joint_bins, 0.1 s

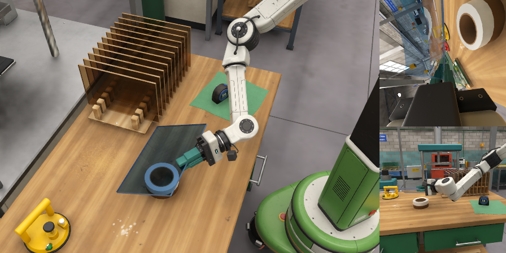R joints -78 58 -113 67 -27 -63 -140, 76 667 152, -5 98 -21, -19 -21 -96, 11. Torso joints 593. Camera -563 939 1105, 60 -28 -75, -42 -91 0

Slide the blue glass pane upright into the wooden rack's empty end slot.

130 128 135 135 137 120 124 2 128
